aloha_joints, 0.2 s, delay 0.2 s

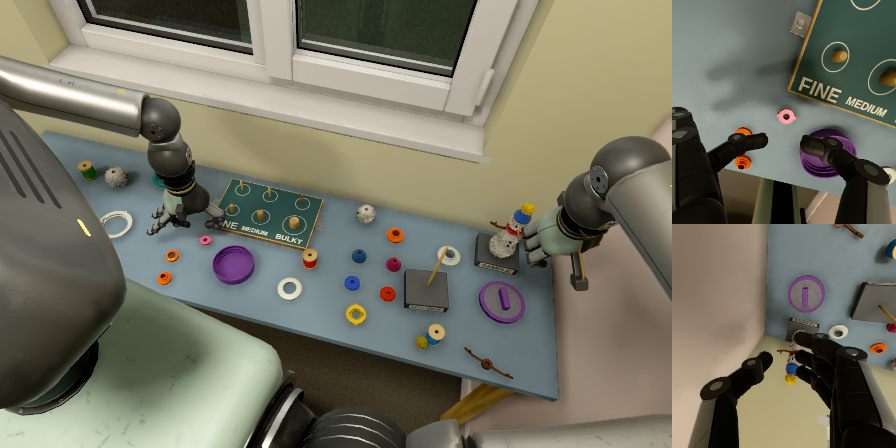R joints 125 64 -123 104 -74 -6 14, 578 -439 255, 35 -15 -93, -35 89 -28, 25, tips 0 -22 145, 23 20 147, 0 20 147, -23 20 147. L joints 98 52 -119 117 -67 -7 -93, 439 265 66, 1 0 -100, 41 -91 0, 33, tips 0 26 129, 23 -101 131, 0 -24 131, -23 -101 131. Torso joints 699. Camera 50 -213 874, 54 20 -82, 40 -91 5
[1.705, 0.902, -2.083, 2.047, -1.164, -0.120, -1.620, 0.26, 0.000, 0.026, 0.129, 0.023, -0.101, 0.131, 0.000, -0.024, 0.131, -0.023, -0.101, 0.131, 2.177, 1.116, -2.141, 1.821, -1.300, -0.098, 0.237, 0.20, 0.000, -0.022, 0.145, 0.023, 0.020, 0.147, 0.000, 0.020, 0.147, -0.023, 0.020, 0.147, 0.699]

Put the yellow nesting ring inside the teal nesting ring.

[1.722, 0.883, -2.100, 2.046, -1.153, -0.102, -1.822, 0.26, 0.000, 0.025, 0.129, 0.023, -0.103, 0.129, 0.000, -0.024, 0.131, -0.023, -0.103, 0.129, 2.181, 1.116, -2.139, 1.820, -1.304, -0.095, 0.237, 0.20, 0.000, -0.023, 0.145, 0.023, 0.021, 0.146, 0.000, 0.021, 0.146, -0.023, 0.021, 0.146, 0.697]
